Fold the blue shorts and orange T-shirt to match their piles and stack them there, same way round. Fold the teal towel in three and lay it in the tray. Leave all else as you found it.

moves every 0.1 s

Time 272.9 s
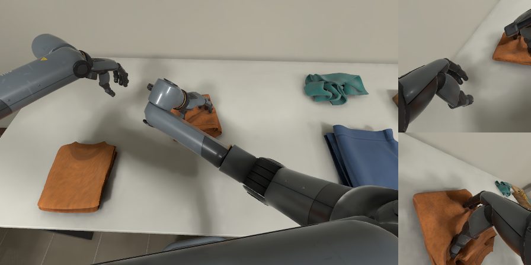C557 R494643370502600502574497567096t516482618i528596626m506607625r482607621e539607290 L429618380500600500454500411039t516481623i526425625m506425625r485425621e385560274 E491556

R501491499 L502500501
R501480500499499501500i500499500 L504500502
R501474500500498501500t500502502i500502499 L505500502
R501475500500497500500t500505503i501508498m500498500r500499500 L505500501t500501500
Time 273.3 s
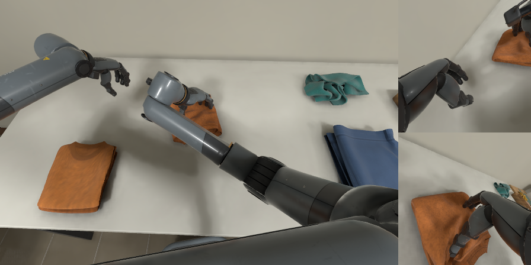C557 R495636369501600501573498568096t517483619i528596626m506608625r482607621e539606290 L430618380501600500454500411039t516481623i526425625m506425625r485425621e386560275 E491556

R500481500500496500500i501508499 L505500501
R500488500499494500500t500505502m500497500r500497500 L506500502500499501500t500502500i500499500m500499500r500499500
R501494501499491500500r500498500 L507500502
R502495502500489500500t500504502i500499501r500498500 L508500502500499500500i500499500m500499500r500499500
